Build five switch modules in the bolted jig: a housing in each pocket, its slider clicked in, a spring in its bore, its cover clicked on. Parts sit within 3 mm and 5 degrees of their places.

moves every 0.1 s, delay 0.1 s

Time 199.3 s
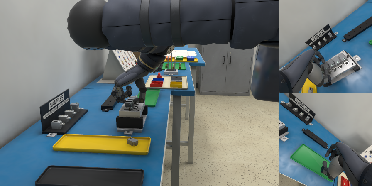C514 R516556539500600500401500513006t517532607i518562608m507543574r490540566l478539559e620510548 L497566464502600506599499486013t517473607i517435608m507455563r490457556l478458551e484504387

Lt500502500i500498500
L500497500t499504501i499496500
L500492500t499507501i499493500m500501503r500501502l500501501
L500487500t499505500m500500506r500503503l500501504
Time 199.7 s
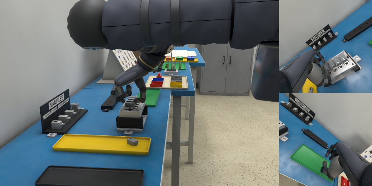C514 R516556539500600500401500513006t517532607i518562608m507543574r490540566l478539559e620510548 L497565464502600506599499486018t517477608i517431608m507456563r490457556l478459551e484503387

L501485497500501500500m500500506r500501505l500501503
L501491487500506500500t500500499m500500506r500501503l501501505
L502499475499511500500m500500505r500500502l501501504e493492470
L502502462498517500500m500501504r500499504l501501504
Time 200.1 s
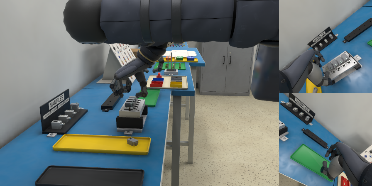C514 R516556540500600500401500513006t517532607i518562608m507543574r490540566l478539559e620510548 L497561459502600505597499477023t517479607i517427608m507456571r490459561l479460557e482500380

L503501453498521501500r500500504
L504504447499522501500m500500502
L504508448499522501500l500500501e507498431
L504519460498521501500r500501501
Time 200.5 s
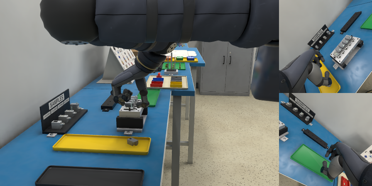C514 R516556539500600500401500513006t517532607i518562608m507543574r490540566l478539559e620510548 L498563437501600502585500447022t517479607i517427608m507456574r490459565l479461559e482498352

L503528473498519501500r500501501
L501530485499516501500
L500527493499512500500r500500501
L500520497499506500500
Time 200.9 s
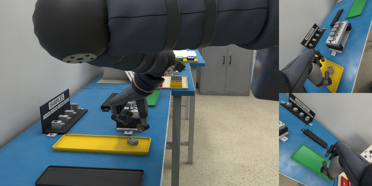C514 R516556539500600500401500513006t517532607i518562608m507543574r490540566l478539559e620510548 L499575429500600500569500428022t517479607i517427608m507456574r490460566l479461560e486503339

L500513499500502500500
hold
hold
L500500500
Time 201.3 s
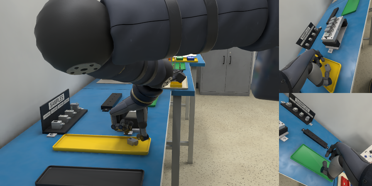C514 R516556539500600500401500513006t517532607i518562608m507543574r490540566l478539559e620510548 L499578428500600500568500427022t517479607i517427608m507456574r490460566l479461560e486505338

hold
L500501499
L499504499
L499508498500499500500t500495500i500504500e500503501
L500507499t501495500i501505500e499501503
L500504500i501505500
